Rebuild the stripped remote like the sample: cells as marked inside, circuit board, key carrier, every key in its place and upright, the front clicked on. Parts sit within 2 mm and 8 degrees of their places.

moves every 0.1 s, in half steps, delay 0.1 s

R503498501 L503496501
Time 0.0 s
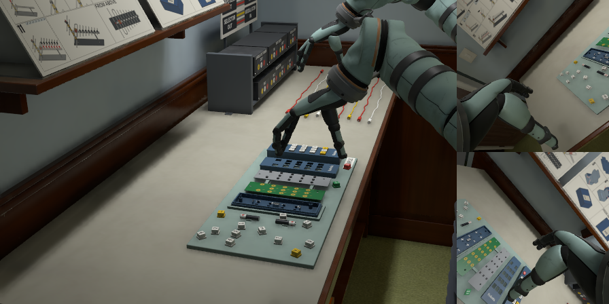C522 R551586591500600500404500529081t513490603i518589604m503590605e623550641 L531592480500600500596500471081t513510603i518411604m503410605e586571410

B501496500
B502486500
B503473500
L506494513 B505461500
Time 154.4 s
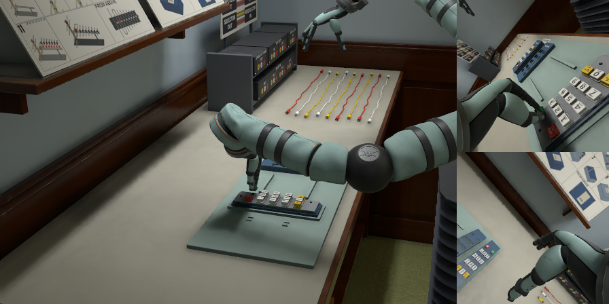C522 R560586646500600500404500529081t513490603i518589604m503590605e632549695 L511645567502600503468504405003t513472605i513451606m506463557e562611508

L504510503501504502500
L504512503500502500500
L503510501
L502506499
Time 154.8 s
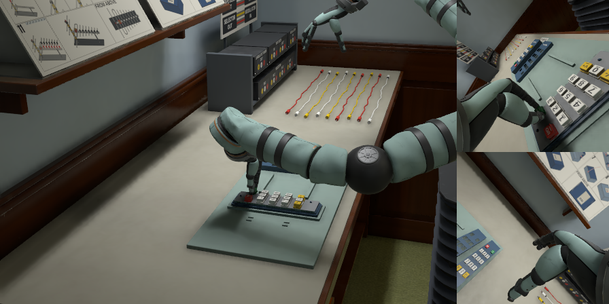C522 R560586646500600500404500529081t513490603i518589604m503590605e632549695 L511648567501600503467503406003t513472605i513451606m506463557e562613509

hold
hold
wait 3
Lt501495499i501505499m500500499
Lt500499500i500501500m500500499
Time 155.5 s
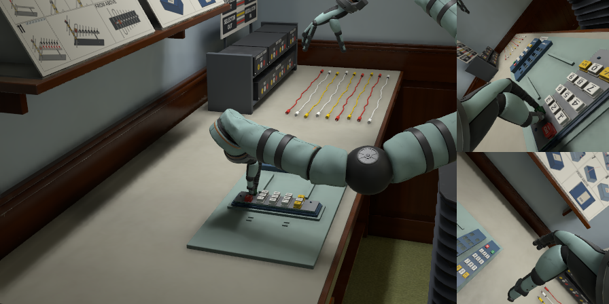C522 R560586646500600500404500529081t513490603i518589604m503590605e632549696 L510649567501600503467503406003t513473605i513451606m506463556e563613509

Lt500501500i500499500m500500501
L503496501t500502500i500499500m500500501
L503488501t500502500i500498500
L504478498t500503500i499497500
L504470498t500505499i499493499m500500501
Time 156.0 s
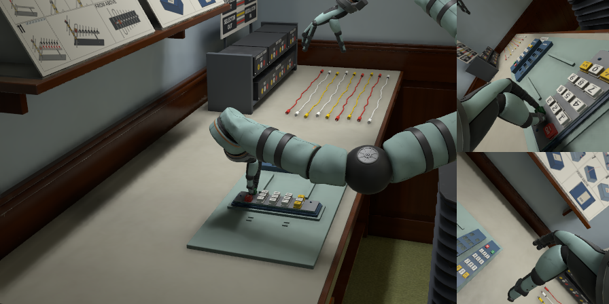C522 R560586646500600500404500529081t513490603i518589604m503590605e632549695 L510647567501600503467503406006t512475605i513449606m506463557e562613509

L503468501t500503499i499495499m500500502
L503478501i500496499
Lt500499500i500499500m499500502
L502496499
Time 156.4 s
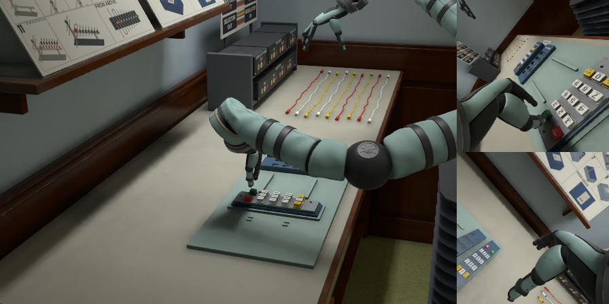C522 R560586646500600500404500529081t513490603i518589604m503590605e632549695 L511643567501600503467503406012t512478604i513444605m505463559e562610509

Lm500500502
hold
Lt500504501i500495501m500500505
Lt500514501i500485501m499499517
Lt500525500i502475500m497476538
Lt500528498i502475498m497456539
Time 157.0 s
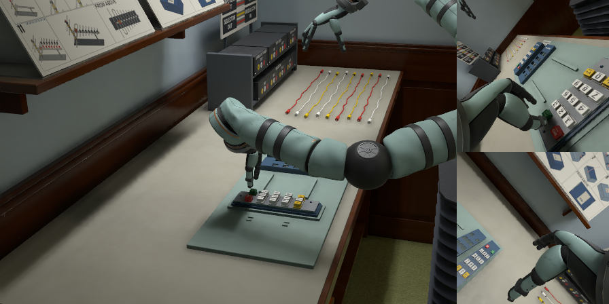C522 R560586646500600500404500529081t513490603i518589604m503590605e632549695 L510643567501600503467503406023t512484606i513435607m505464571e562610509

Lt500522497i502481497m498454526
Li504490498m500466509
Lm501482501
hold
